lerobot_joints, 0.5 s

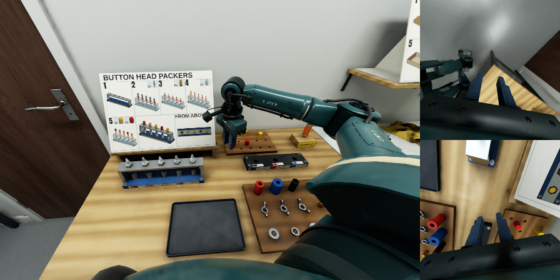R joints 74 63 -70 102 -96 97 128, 450 -330 123, -1 -1 -100, 100 1 -1, 26. L joints 144 77 -125 125 -72 98 -44, 329 329 238, 1 1 -100, 100 0 1, 29. Torso joints 379. Base. Head -30 39. Camera 103 -43 499, 67 -39 -63, -51 -86 0
{"right_j1.pos": 74.0, "right_j2.pos": 62.7, "right_j3.pos": -70.3, "right_j4.pos": 102.3, "right_j5.pos": -96.2, "right_j6.pos": 97.5, "right_j7.pos": 127.7, "right_grip.pos": 24, "left_j1.pos": 143.5, "left_j2.pos": 77.3, "left_j3.pos": -124.8, "left_j4.pos": 125.3, "left_j5.pos": -71.6, "left_j6.pos": 98.5, "left_j7.pos": -44.3, "left_grip.pos": 27, "t1.pos": 379.4, "forward.pos": 0.0, "left.pos": 0.0, "turn_left.pos": 0.0, "pan.pos": -30.4, "tilt.pos": 38.9}

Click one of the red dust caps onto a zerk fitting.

{"right_j1.pos": 73.5, "right_j2.pos": 56.3, "right_j3.pos": -71.5, "right_j4.pos": 73.8, "right_j5.pos": -100.8, "right_j6.pos": 92.5, "right_j7.pos": 100.9, "right_grip.pos": 24, "left_j1.pos": 143.5, "left_j2.pos": 77.3, "left_j3.pos": -124.8, "left_j4.pos": 125.3, "left_j5.pos": -71.6, "left_j6.pos": 98.5, "left_j7.pos": -44.3, "left_grip.pos": 27, "t1.pos": 379.5, "forward.pos": 0.1, "left.pos": 0.0, "turn_left.pos": 0.0, "pan.pos": -30.3, "tilt.pos": 39.0}
